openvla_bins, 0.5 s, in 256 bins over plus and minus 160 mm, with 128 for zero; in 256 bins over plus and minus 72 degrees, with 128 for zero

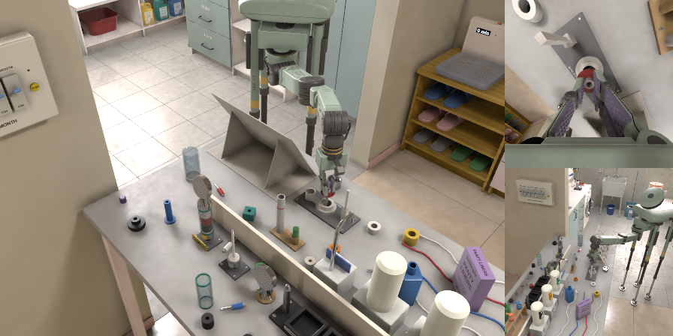R 242 62 1434, 3 78 63, -98 15 -13, 15. Base. Camera 1944, -1 -77 -64

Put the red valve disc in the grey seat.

128 132 132 128 128 128 20 128 128 128
